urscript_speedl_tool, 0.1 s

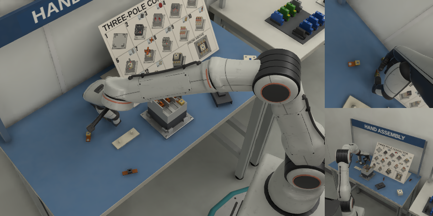R -185 1105 832, 15 98 14, -69 0 72, 10, tips 24 44 154, 25 89 157, 9 62 102, -14 57 88, -31 55 81. Base. Camera 1115, 0 79 62, 100 0 0

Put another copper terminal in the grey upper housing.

speedl(in_tool([-0.035, 0.001, -0.072, 0.00, 0.00, 0.00]), a=5)
rq_move(237)
set_thumb([0.000, 0.000, 0.000])
set_index([0.000, 0.000, 0.000])
set_middle([0.000, -0.002, 0.019])
set_ring([0.001, -0.002, 0.009])
set_little([0.004, -0.001, 0.012])
set_base([0.000, 0.000, 0.00])
